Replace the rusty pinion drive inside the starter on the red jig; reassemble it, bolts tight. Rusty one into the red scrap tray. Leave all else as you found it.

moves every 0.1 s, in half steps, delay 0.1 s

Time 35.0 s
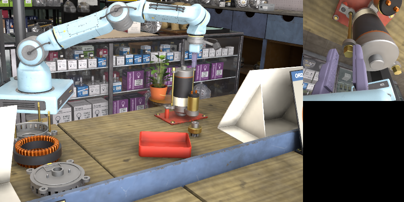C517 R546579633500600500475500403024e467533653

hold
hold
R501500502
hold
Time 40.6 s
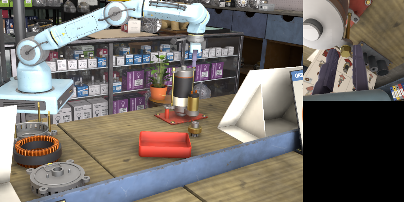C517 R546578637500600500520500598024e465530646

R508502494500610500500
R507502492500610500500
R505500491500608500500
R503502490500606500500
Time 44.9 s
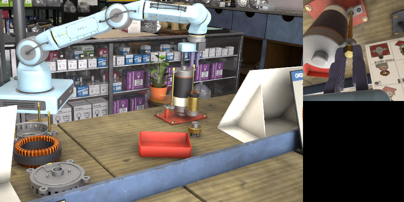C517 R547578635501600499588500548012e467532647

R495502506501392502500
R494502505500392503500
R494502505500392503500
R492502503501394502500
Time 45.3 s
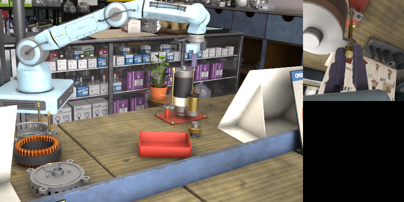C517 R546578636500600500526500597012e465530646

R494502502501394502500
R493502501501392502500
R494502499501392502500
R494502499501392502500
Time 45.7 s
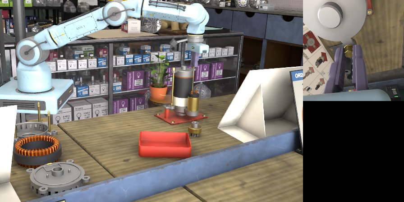C517 R545578636500600500449500586012e464528643

R496502498501394502500
R498500497501396502500
R499500498501396502500
R500498497500398500500
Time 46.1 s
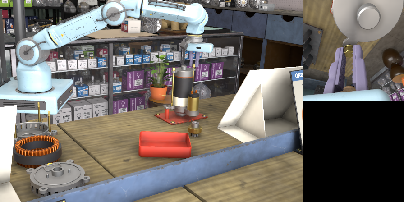C517 R545578635500600500403500524012e463527641

R500498497502408499500
R500496500503436500500
R500496500501464502500
R501498502500484500500
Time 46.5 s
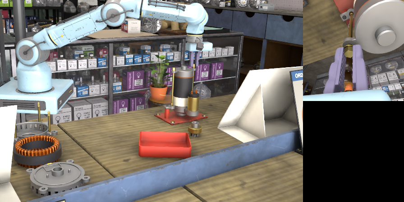C517 R545578634500600500406500466012e463527639

hold
R500498503
hold
hold
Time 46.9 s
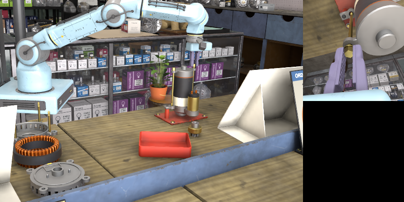C517 R545578634500600500411500455012e463527639

R500496503
R500494503
hold
hold
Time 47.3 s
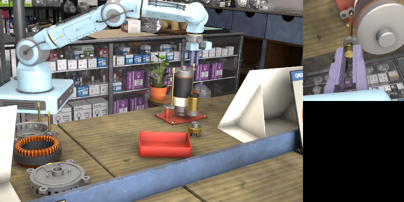C517 R544577634500600500411500455012e463527639

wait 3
R500498497
hold
R500500497
hold
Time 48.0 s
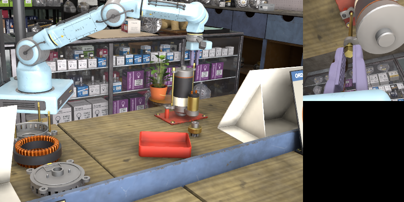C517 R545577634500600500410500455012e463527639

hold
R500506500
R500512500500498500500
R500510500500488500500
R500504500500476500500
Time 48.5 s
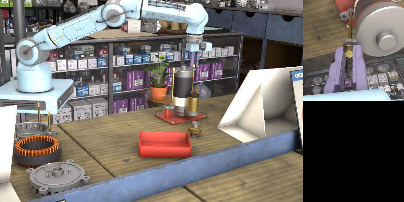C517 R545578634500600500411500454012e463527638

R502504499501460502500
R502504499501452502500
R502504499500466500500
hold
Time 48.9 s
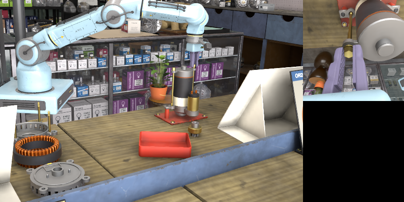C517 R545578633500600500424500435013e463528638

hold
R499504498500498500511
R496504498500500500500
R493504498501514502500
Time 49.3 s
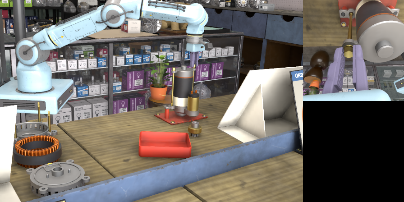C517 R545578633501600500428500431015e463528637

R496502501501532502500
R495498504500560500500
R495498506499584498500
R497500510500594500500e498492507
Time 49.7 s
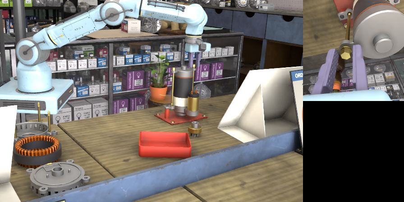C517 R543579633500600500409500459024e462526637

R500500510500598500500e501498507
R502500509500602500500
R502498509498602501500
R505500509498602501500
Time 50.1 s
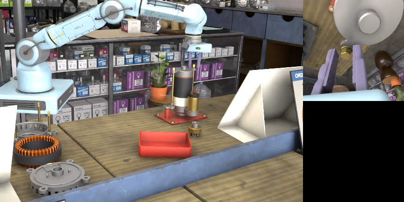C517 R543579635500600500403500523024e462525639

R507502509499606498500
R508500507499606498500
R508498504500604500500
R510500503500604500500
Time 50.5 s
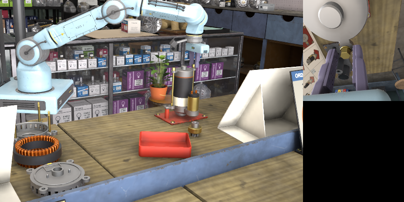C517 R545579637500600500456500590024e463526643

R510500503500608500500
R510500500500612500500
R510500497500612500500
R508502494500610500500
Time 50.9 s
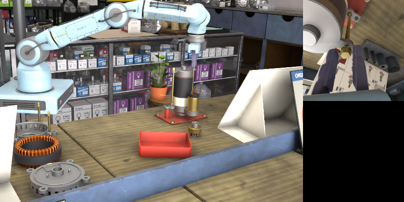C517 R547578637500600500535500594024e466530646

R507500492500610500500
R507500492500608500500
R505500491500608500500
R503500490500608500500
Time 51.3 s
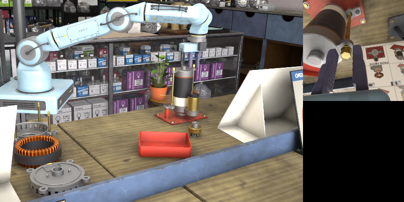C517 R549578636500600500593500537024e468536647

R500500490500602500500
R497500490500602500500
R497500490500600500500
R495500491500602500500
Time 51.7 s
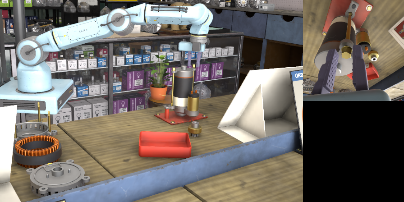C517 R549578634500600500596500470024e469538646

R494500492499602498500
R492498493499600498500
R493498501500580500500
R494500505500552500500
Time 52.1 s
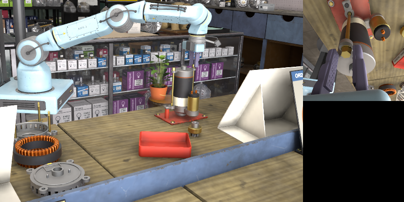C517 R547578632500600500542500409024e468535648

R496500505500528500500
hold
hold
hold
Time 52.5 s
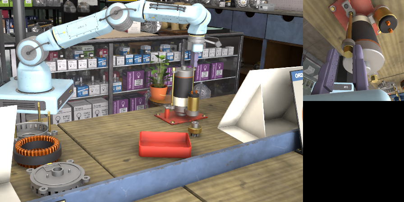C517 R546578633500600500525500403024e467533650

hold
R497500500500508500500
R496500498500518500500
R496500498500532500500
R497502500500540500500
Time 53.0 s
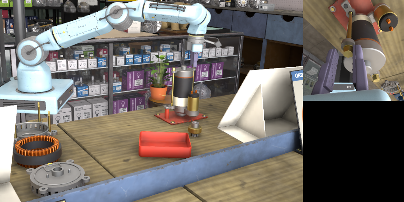C517 R546578633500600500518500402024e467532650

R498502501500536500500
R498500501500524500500
R498500501500512500500
hold
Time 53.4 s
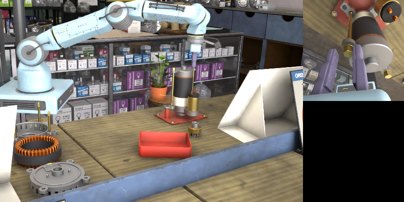C517 R546578633500600500495500400024e467532651

hold
hold
R500500500500500500476
hold
hold
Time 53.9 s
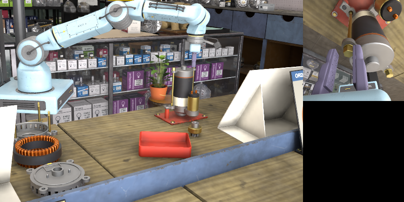C517 R545578633500600500492500400024e466531652

hold
hold
R500500500
R500500500500506500500
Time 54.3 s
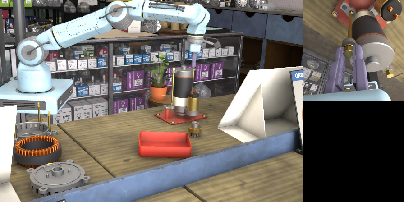C517 R545578633500600500492500400012e466531652

R500500500499516498500
R498500501499532498500
R497500500500550500500
R497500500500552500500
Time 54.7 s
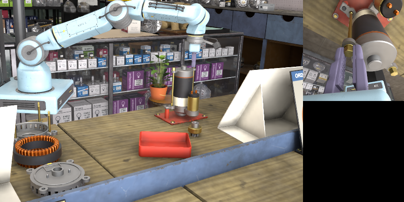C517 R545578633500600500479500402012e466531653

R497500500500540500500
R499500498500524500500
hold
hold
